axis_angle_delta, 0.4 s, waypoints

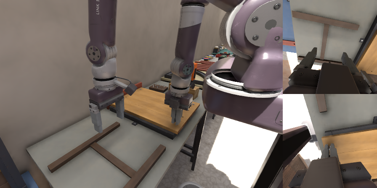R 235 59 67, -1 -1 -100, 100 2 -1, 8. L 376 286 134, 1 0 -100, -1 -100 0, 84. Base. Camera 59 528 406, 55 -72 -41, -80 -60 -1

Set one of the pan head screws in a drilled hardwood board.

right position: 0.0 0.2 -0.1; rotation: 0.20 -0.13 -0.97 0.9; gripper: 1.8
left position: 0.0 0.0 0.0; rotation: 0.99 0.11 0.00 0.1; gripper: 8.5
base: 0.0 0.0 0.0
